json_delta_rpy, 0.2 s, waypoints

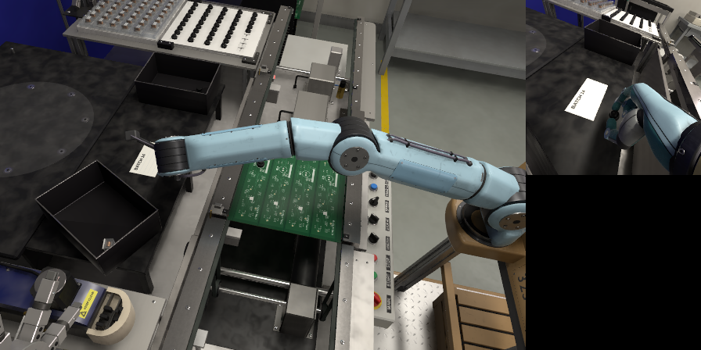R 1097 -46 53, 36 -2 -93, -5 -100 0, 8, tips 17 30 107, 18 62 108, 7 45 62, -10 42 56, -22 42 51. Camera 765 599 867, 6 -64 -77, -98 -19 8

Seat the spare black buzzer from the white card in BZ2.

{"arm": {"position": {"x": -41.3, "y": -4.7, "z": 60.4}, "rotation": {"roll": -0.1, "pitch": -0.7, "yaw": 1.5}, "grip": 0.00, "thumb": {"thumb_x": 0.4, "thumb_y": 6.5, "thumb_z": -3.7}, "index": {"index_x": 0.4, "index_y": -8.3, "index_z": -4.2}, "middle": {"middle_x": 0.0, "middle_y": 0.0, "middle_z": -0.1}, "ring": {"ring_x": -0.2, "ring_y": 0.2, "ring_z": -0.1}, "little": {"little_x": 0.4, "little_y": 0.0, "little_z": -0.2}}}
